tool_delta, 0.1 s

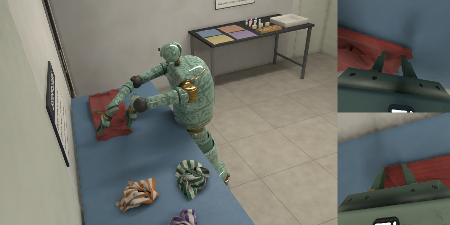R -604 1144 1714, -59 78 -19, -32 -1 95, 44. L -402 1149 1776, -40 91 -14, 31 -1 -95, 42. Base. Camera 1986, -5 51 86, 100 9 0

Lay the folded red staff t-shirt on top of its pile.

R499500502 L501499501 B500500500
